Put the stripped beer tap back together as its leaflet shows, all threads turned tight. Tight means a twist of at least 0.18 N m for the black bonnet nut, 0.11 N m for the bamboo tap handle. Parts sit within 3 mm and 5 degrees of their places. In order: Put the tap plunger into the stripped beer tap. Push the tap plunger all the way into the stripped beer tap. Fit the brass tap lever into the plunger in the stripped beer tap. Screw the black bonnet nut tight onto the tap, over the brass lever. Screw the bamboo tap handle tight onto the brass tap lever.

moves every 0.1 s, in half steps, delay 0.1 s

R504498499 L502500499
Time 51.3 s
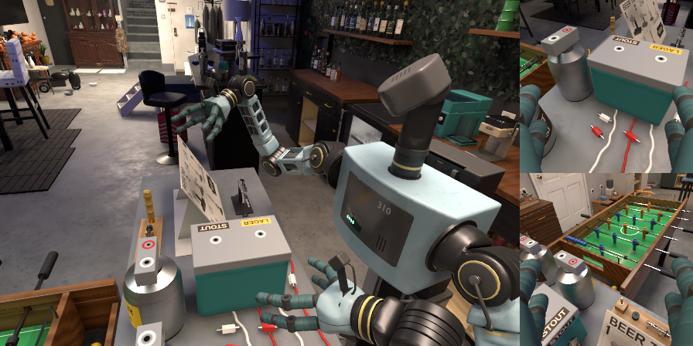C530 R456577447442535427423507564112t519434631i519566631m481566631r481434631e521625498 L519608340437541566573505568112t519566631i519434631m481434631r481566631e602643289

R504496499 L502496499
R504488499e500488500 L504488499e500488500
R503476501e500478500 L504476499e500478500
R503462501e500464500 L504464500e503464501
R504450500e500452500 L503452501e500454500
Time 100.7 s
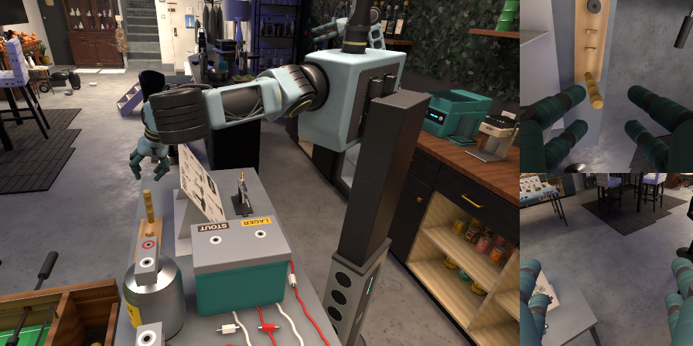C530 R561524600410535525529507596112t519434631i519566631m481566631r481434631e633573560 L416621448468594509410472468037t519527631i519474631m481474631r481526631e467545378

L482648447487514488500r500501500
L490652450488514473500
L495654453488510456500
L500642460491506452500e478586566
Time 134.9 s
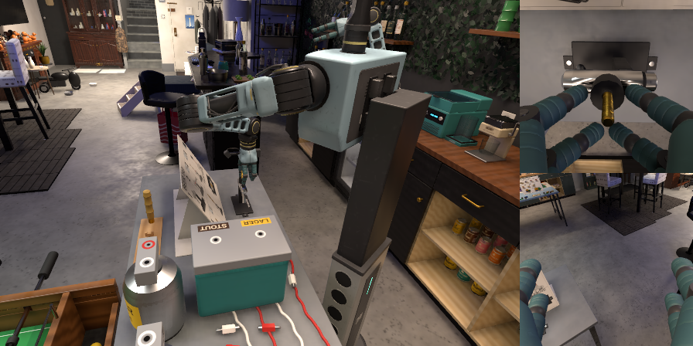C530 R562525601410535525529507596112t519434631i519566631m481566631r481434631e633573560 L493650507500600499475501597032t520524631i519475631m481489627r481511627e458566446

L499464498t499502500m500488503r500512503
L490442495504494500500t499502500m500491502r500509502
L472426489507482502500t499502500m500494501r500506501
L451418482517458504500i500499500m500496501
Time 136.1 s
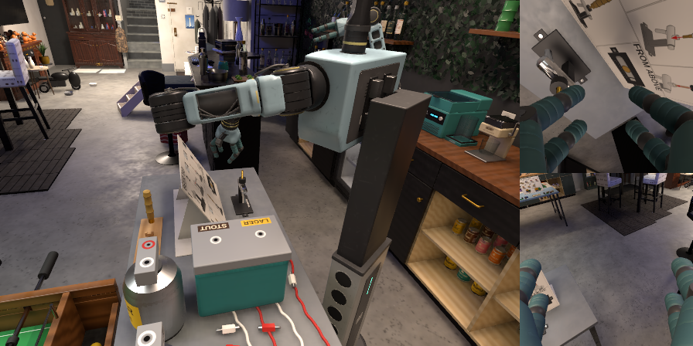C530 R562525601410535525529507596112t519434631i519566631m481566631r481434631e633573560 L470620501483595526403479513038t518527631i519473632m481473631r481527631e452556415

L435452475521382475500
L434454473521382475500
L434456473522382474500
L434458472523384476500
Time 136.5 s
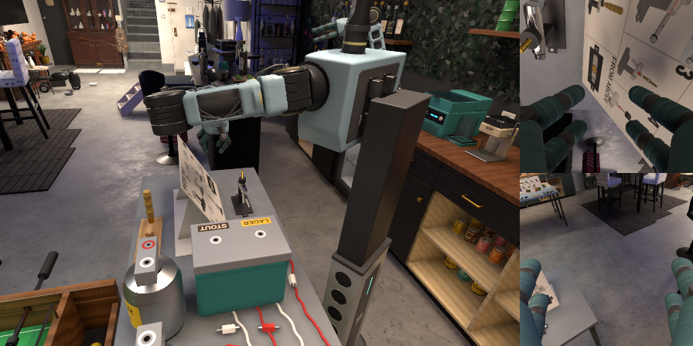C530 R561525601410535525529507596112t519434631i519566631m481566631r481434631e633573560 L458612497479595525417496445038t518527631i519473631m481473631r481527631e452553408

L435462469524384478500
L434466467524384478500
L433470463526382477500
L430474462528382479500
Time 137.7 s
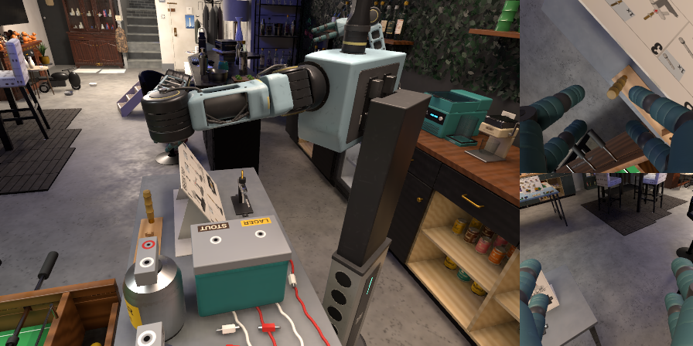C530 R561525601410535525529507596112t519434631i519566631m481566631r481434631e633573560 L422604479470594518588534467038t518527631i519473632m481473631r481527631e457551394

L445550461532384482500
L453562466528384477500e497512510
L460574474522384468500
L470588483513388461500
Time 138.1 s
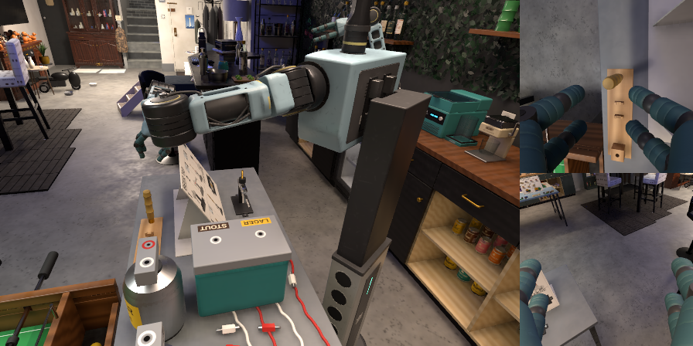C530 R561524600410535525529507596112t519434631i519566631m481566631r481434631e633573560 L413614473472595513590522537038t518527631i519473632m481473631r481527631e457553395

L479604491501392452500
L488610496496410455500
L496604500493436464500
L500584500493464477500
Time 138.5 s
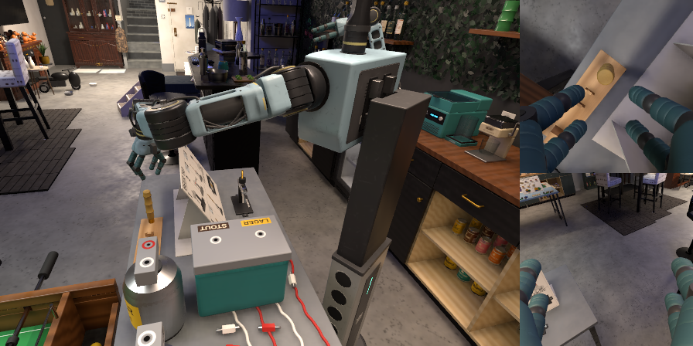C530 R561525601410535525529507596112t519434631i519566631m481566631r481434631e633573560 L409631471493600503556501583038t518527631i519473632m481473631r481527631e454561408

L502556499496484489500
L503530497
hold
hold
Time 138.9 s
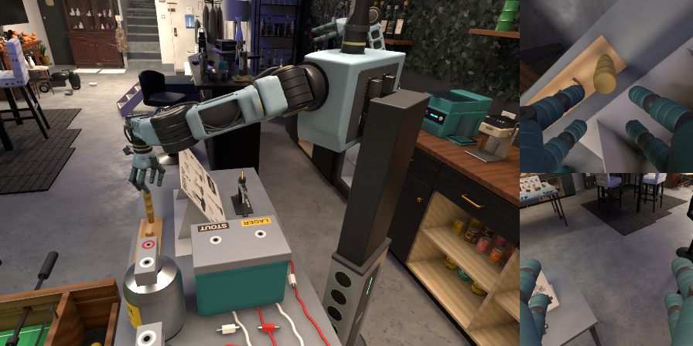C530 R561525601410535525529507596112t519434631i519566631m481566631r481434631e633573560 L409641471501600500546500589038t518527631i519473631m481473631r481527631e454565413

hold
hold
hold
hold
L504498499
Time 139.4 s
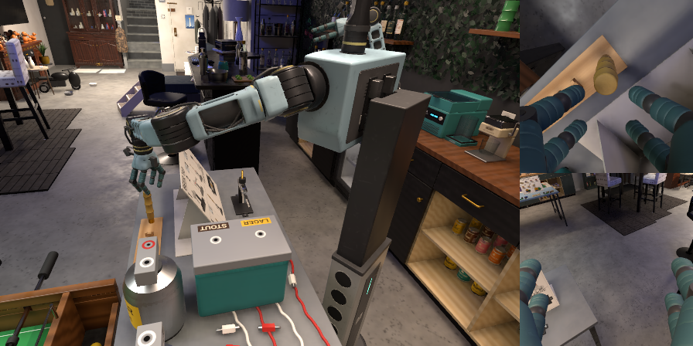C530 R561525601410535525529507596112t519434631i519566631m481566631r481434631e633573560 L409641471500600500546500589038t518527631i519473631m481473631r481527631e454565413

hold
L502500499
L502500499
hold
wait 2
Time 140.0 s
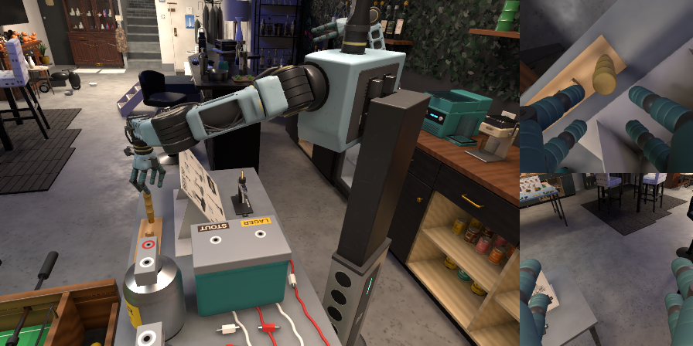C530 R561525601410535525529507596112t519434631i519566631m481566631r481434631e633573560 L409641471500600500546500589038t518527631i519473632m481473631r481527631e454565413

L501518497
L501536497
L501552497
L501554497
L501548497
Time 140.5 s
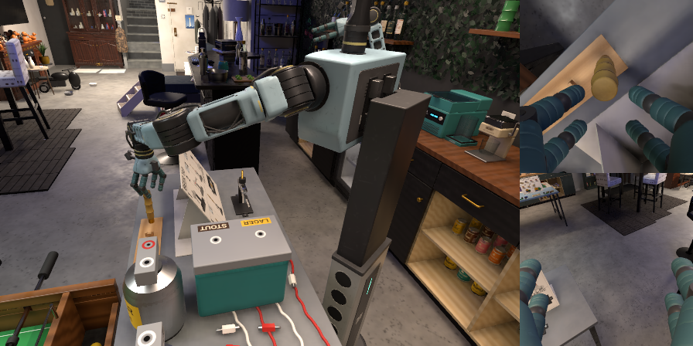C530 R561524601410535525529507596112t519434631i519566631m481566631r481434631e633573560 L409647471500600500546500589038t518527631i519473632m481473631r481527631e455568415

L501538497t500499500i500502500m500501500r500499500
L501528497t500496499i500507498m500506499r500493499
L501522497t500495500i500506500m500505500r500495500
L501514497t500489500i500505500m500510500r500490500
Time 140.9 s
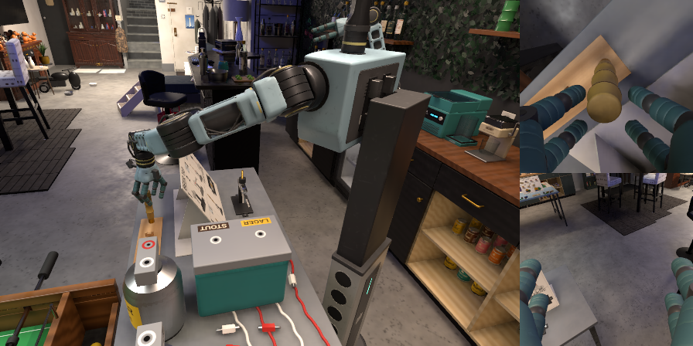C530 R561525601410535525529507596112t519434631i519566631m481566631r481434631e633573560 L409654471500600500546500589032t518525631i519477631m481476631r481524631e456571418

Lt500494500i500504500m500504500r500495500
Lt500495500i500505500m500504500r500495500
L501500497t500499499i500504499r500498499
Lt500494498i500510497m500508497r500492497
Lt500490497i500516495m500513495r500487495
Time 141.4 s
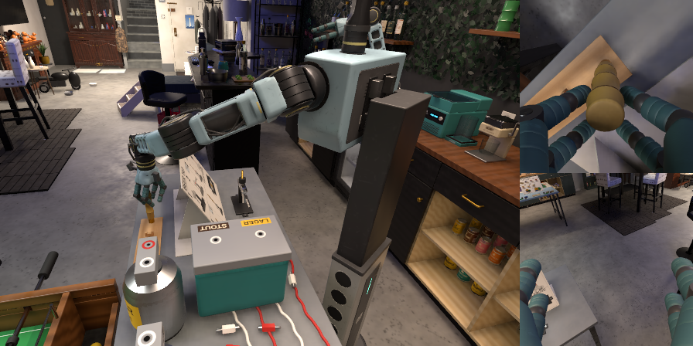C530 R561525601410535525529507596112t519434631i519566631m481566631r481434631e633573560 L409656471500600500546500589023t518519631i519480631m481483631r481516631e456571418

Lt500489497i500517494m500514495r500487495
Lt500489496r500490496
Li500517494r500495498
hold
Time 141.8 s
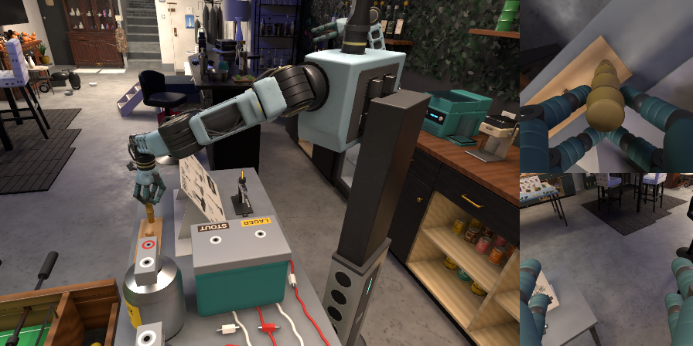C530 R561525601410535525529507596112t519434631i519566631m481566631r481434631e633573560 L409656471500600500546500589021t518517631i519481631m481493627r481506627e456571418

L502488499
L502466499
L502440499501500502500e491468476
L501416497502500506500
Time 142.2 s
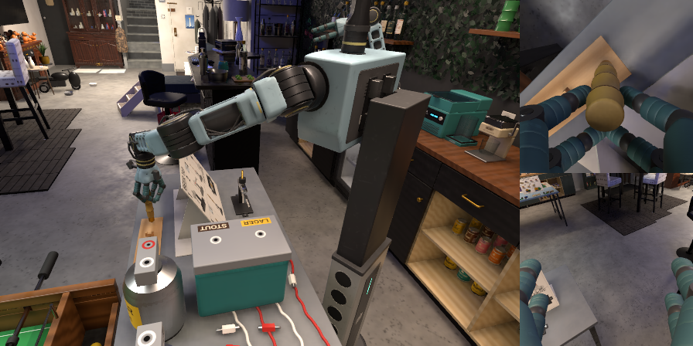C530 R561525601410535525529507596112t519434631i519566631m481566631r481434631e633573560 L409651471500600500546500589021t518517631i519480631m481494627r481506627e456569416

L501392497507498519500
L504370500516496537500
L508352505522496547500
L516344513524496547500
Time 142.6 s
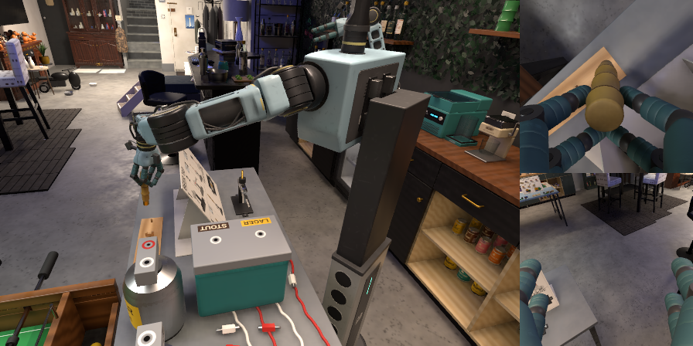C530 R561525601410535524529507596112t519434631i519566631m481566631r481434631e633573560 L409631472482598507545501589021t518517631i519480631m481494627r481506627e455560402

L529344521521496533500
L545350530515498516500
L567360535508502504500
L585372539503506497500e492468507
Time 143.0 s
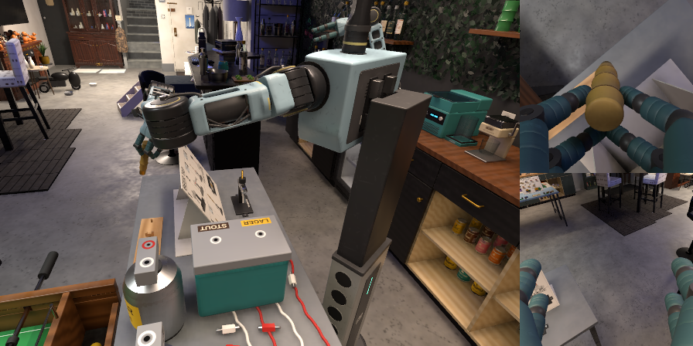C530 R561524600410535525529507596112t519434631i519566631m481566631r481434631e633573560 L415605477468593517544499590021t518517630i519480631m481494627r481506627e457552394

L605388542502510495500e489474517
L621406544502516493500
L635432545502520493500
L644460546499524492500
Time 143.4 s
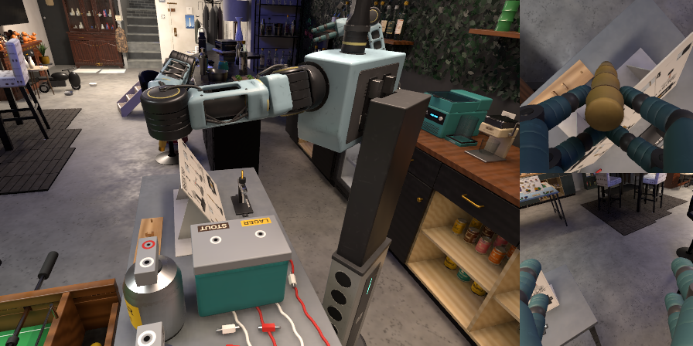C530 R561525601410535525529507596112t519434631i519566631m481566631r481434631e633573560 L435588484472594520550496586021t518517630i519480631m481494627r481506627e455549397

L648492547499526492500
L649522549499528492500
L644546548496530489500
L639564546490532485500
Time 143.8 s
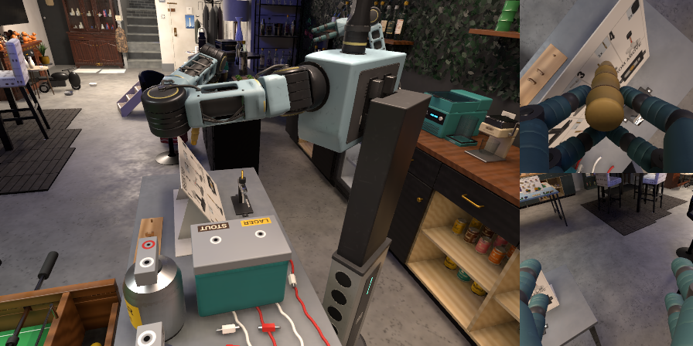C530 R561525601410535525529507596112t519434631i519566631m481566631r481434631e633573560 L460589492479595523563495577021t518517630i519480631m481494627r481506627e453552407

L632578544479532478500e492540603
L626586545467534474500
L611584539463532475500
L593576531468528482500
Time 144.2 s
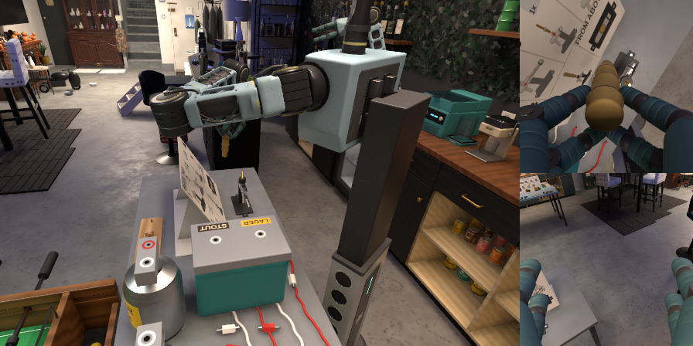C530 R561525601410535525529507596112t519434631i519566631m481566631r481434631e633573560 L482604500495599509576498565021t518517630i519480631m481494627r481506627e452560426

L567558520479520489500
L542538510492514495500
L522520500
hold
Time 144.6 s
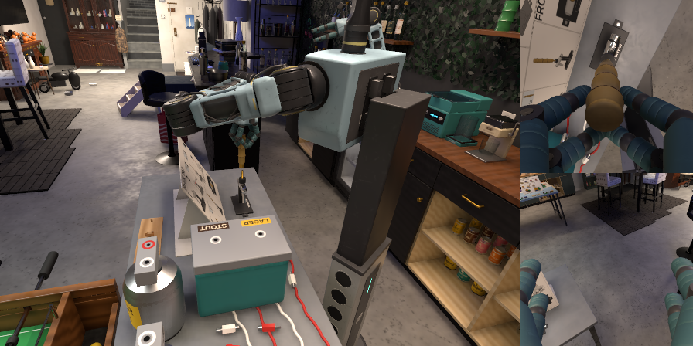C530 R562525601410535525529507596112t519434631i519566631m481566631r481434631e633573560 L491612503500600500582500557021t518517630i519480631m481494627r481506627e455564435

hold
hold
hold
hold
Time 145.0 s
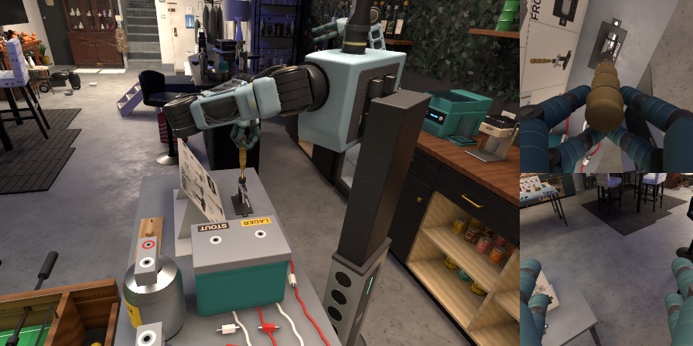C530 R562525601410535525529507596112t519434631i519566631m481566631r481434631e633573560 L491612503500600500582500557021t518517630i519480631m481494627r481506627e455564435

L499498498500500500500
hold
L499500496
L499502496
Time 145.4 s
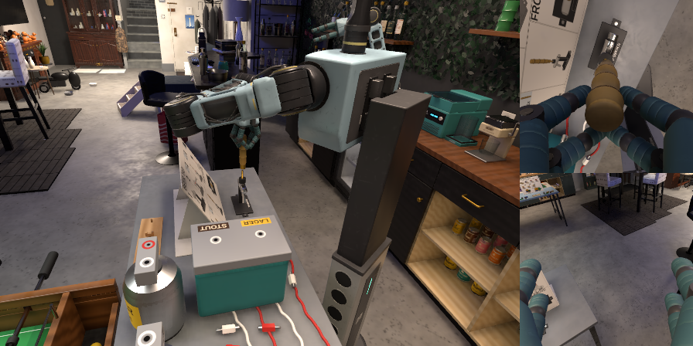C530 R562525601410535525529507596112t519434631i519566631m481566631r481434631e633573560 L491612503500600500583500556021t518517630i519480631m481494627r481506627e455564435

L499504496t500490497i500518493
hold
L500504496
L500506496
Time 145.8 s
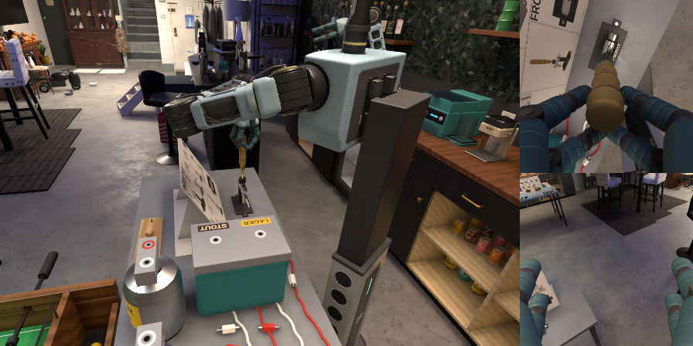C530 R562525601410535525529507596112t519434631i519566631m481566631r481434631e633573560 L491613503500600500583500557021t518518631i519481631m481494627r481506627e455565435

L500508496
L500510496
L500510496
L499512498
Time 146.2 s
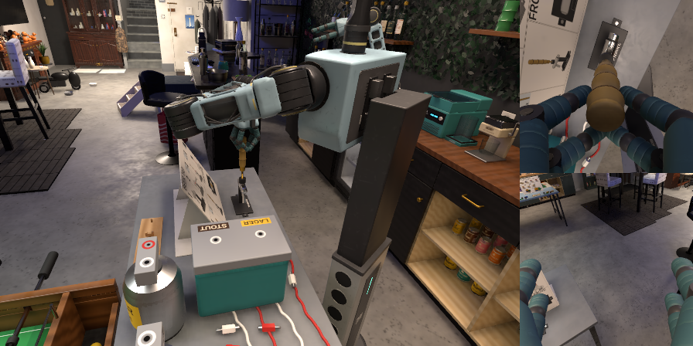C530 R562525601410535525529507596112t519434631i519566631m481566631r481434631e633573560 L491615502500600500583500557021t518518631i519481631m481494627r481506627e455565435

L499512498
L501512497
hold
L500504496
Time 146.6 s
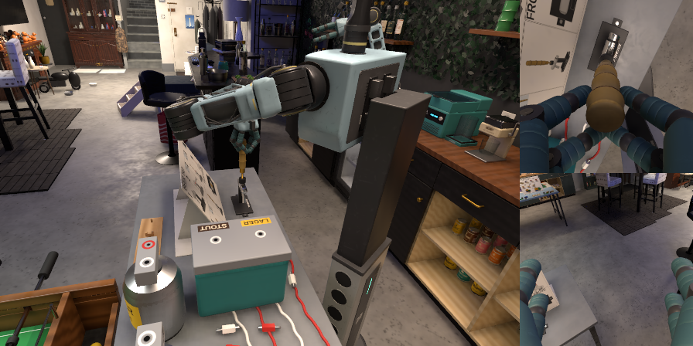C530 R562525601410535525529507596112t519434631i519566631m481566631r481434631e633573560 L491616503500600500582500557021t518518631i519481631m481494627r481506627e455566435

L499498498
hold
hold
hold
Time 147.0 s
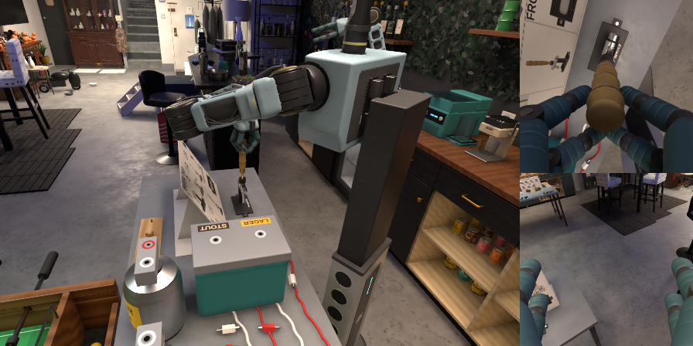C530 R562525601410535525529507596112t519434631i519566631m481566631r481434631e633573560 L491616503500600500582500557021t518518631i519481631m481494627r481506627e455566435

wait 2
L493500494500548500500t500487495i500521491m500508496r500492496
L486500490500598500500i500522491r500491496
L481500490500632500500m500508496
L479500495500644500500t500487495
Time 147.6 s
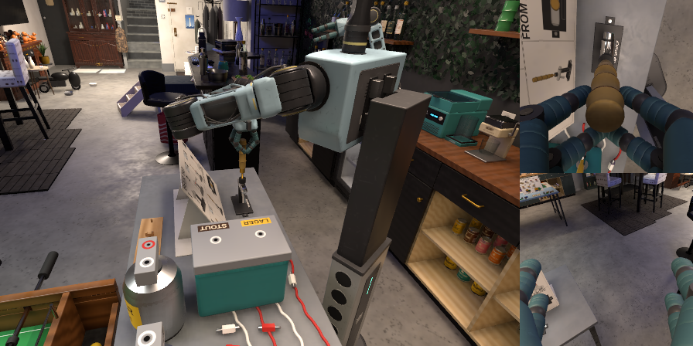C530 R562525601410535525529507596112t519434631i519566631m481566631r481434631e633573560 L489616502500600500599500516020t518517631i519481631m481494627r481506627e454564433

L478500500500646500500e492476496
L479500506500648500500e492474501
L483500511500648500500e494476507
L486500514500648500500e496478512
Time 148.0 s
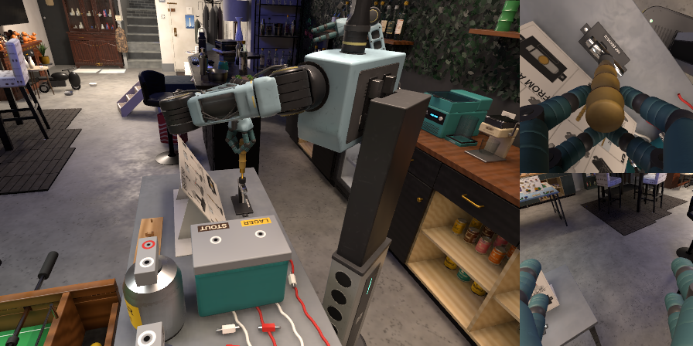C530 R561525601410535525529507596112t519434631i519566631m481566631r481434631e633573560 L485616503500600500576500435020t518517630i519481631m481494627r481506627e453560433

L489500517500646500500
L494500519500646500500
L500500522500648500500
L506500521500648500500
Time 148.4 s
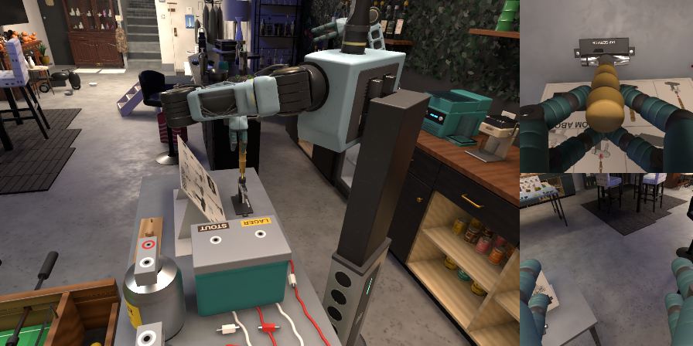C530 R561525601410535525529507596112t519434631i519566631m481566631r481434631e633573560 L483617506500600500499500400020t518517630i519481631m481494627r481506627e453558436

L510500520500648500500
L515500518500648500500e504488528
L518500514500648500500e504484528
L523500511500646500500e504482526
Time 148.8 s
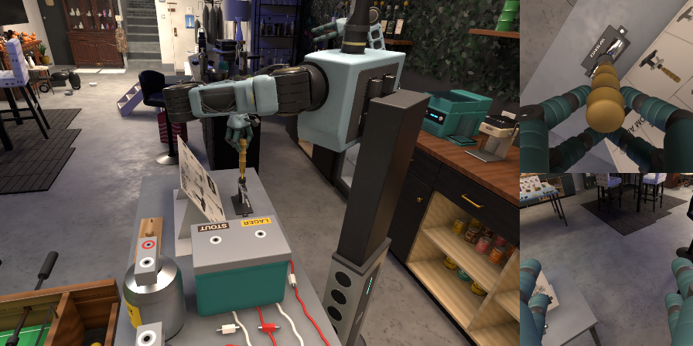C530 R561525601410535525529507596112t519434631i519566631m481566631r481434631e633573560 L485617510500600500423500437020t518517630i519481631m481494627r481506627e454556440

L526500505500646500500
L526500501500646500500
L526500495500648500500
L526500490500648500500
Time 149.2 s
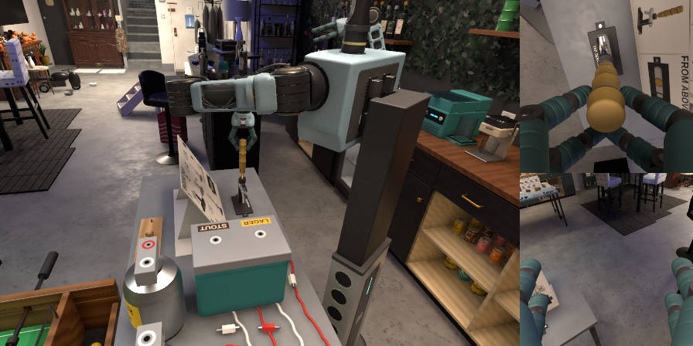C530 R562525601410535525529507596112t519434631i519566631m481566631r481434631e633573560 L489617511500600500402500518020t518518631i519481631m481494627r481506627e454554443

L524500485500648500500
L521500481500646500500e498486501
L517500477500646500500e496484495
L512500474500646500500e494482489
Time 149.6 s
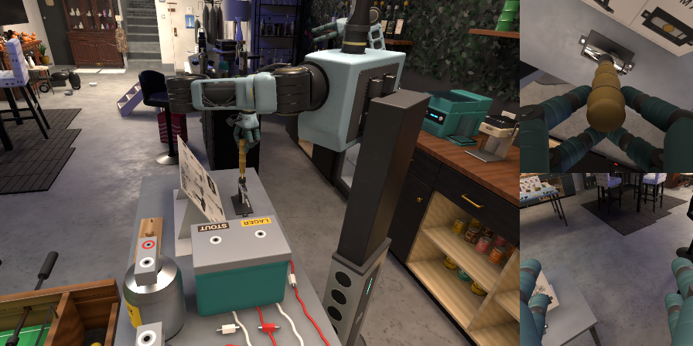C530 R562525601410535525529507596112t519434631i519566631m481566631r481434631e633573560 L492617509499600500451500587020t518518631i519481631m481494627r481506627e454552443

L507500472500648500500
L501500474499638498500
L499500481499598498500
L500500489500552500500t500490497i500517494m500506497r500494497
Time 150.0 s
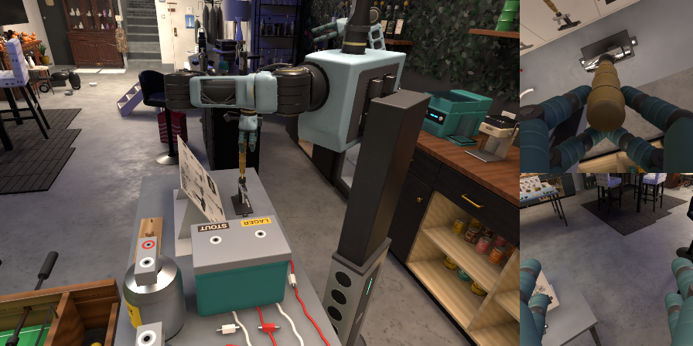C530 R562525601410535525529507596112t519434631i519566631m481566631r481434631e633573560 L493617505500600500527500596020t518518630i519481631m481494627r481506627e453550441

Lt500497499i500506498m500502499r500498499
L501498497500496500500t500501500i500499500m500499500r500501500
L501498504500454500500t500503500i500497500m500497500r500503500
L502500512500408500500t500505500i500495500m500495500r500505500
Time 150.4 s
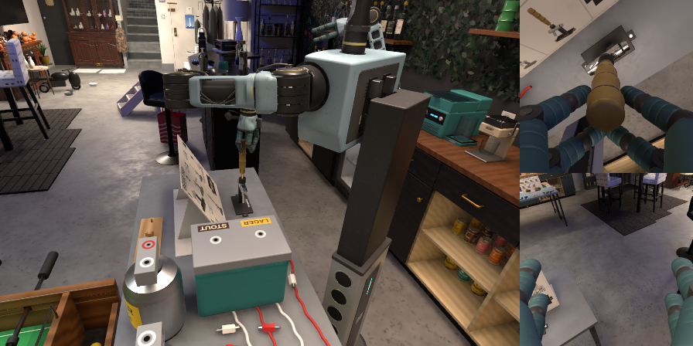C530 R562525601410535525529507596112t519434631i519566631m481566631r481434631e633573560 L493617505500600500528500596025t519520631i519479631m481492627r481507627e453550441

L500500517500374500500t500506500i500495500m500489502r500512502e506512517
L496500518502360499500t500503500i500498500m500488503r500513503e506508515
L492500518502358499500m500489503r500511503
L487500516502356499500r500507502
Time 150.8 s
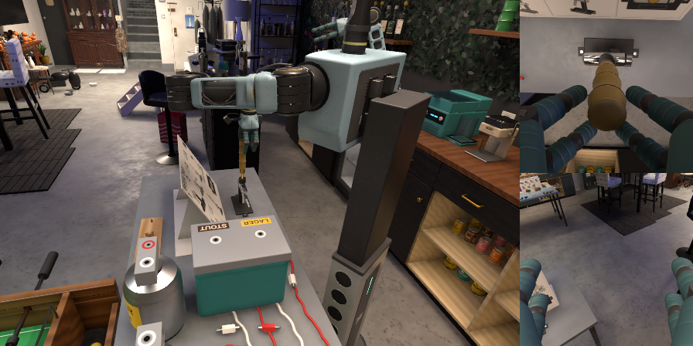C530 R562525601410535525529507596112t519434631i519566631m481566631r481434631e633573560 L493617509500600500453500588033t519525631i519475631m481481630r481519630e454552443

L483500513500356500500m500496501r500504501
L481500507500356500500
L480500503500358500500e502510499
L477500500500358500500m500499500e499508492
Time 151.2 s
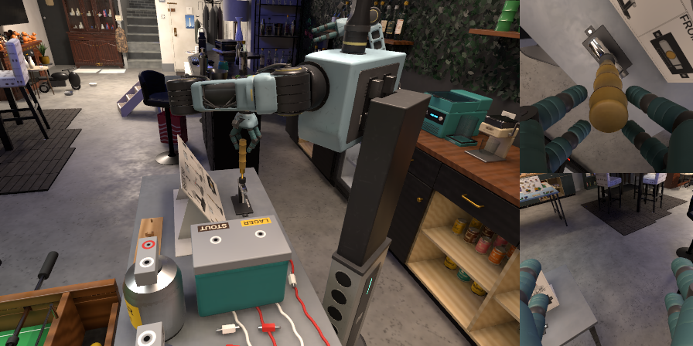C530 R562525601410535525529507596112t519434631i519566631m481566631r481434631e633573560 L490617511500600500403500522033t519524631i519475631m481477631r481523631e454554443

L477500496500358500500e498506488
L477498489500356500500r500501500e496506484
L479498484500356500500
L484498480501356502500
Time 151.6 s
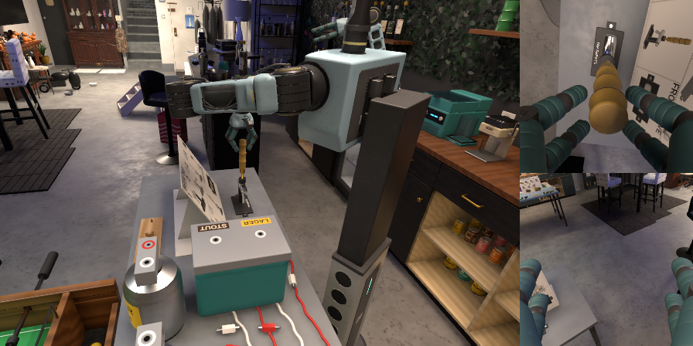C530 R562525601410535525529507596112t519434631i519566631m481566631r481434631e633573560 L486617510500600500419500441033t519524631i519475631m481476631r481524631e454555441

L488500479501358502500
L491500476500358500500
L495500474500358500500
L501500474500356500500e498510477
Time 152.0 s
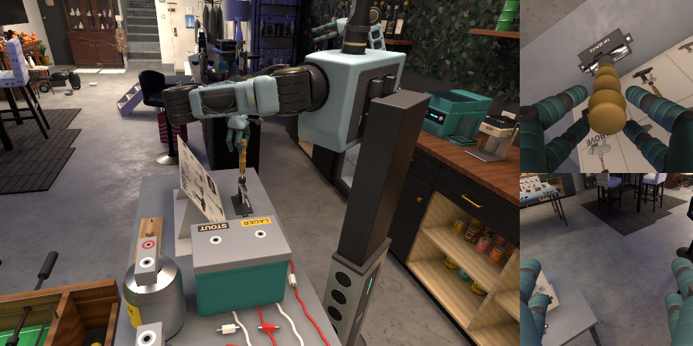C530 R562525601410535525529507596112t519434631i519566631m481566631r481434631e633573561 L484617507500600500490500400033t519524631i519475631m481476631r481524631e453558437

L505500474500356500500
L510500475500356500500
L515500477500356500500
L517498483500356500500
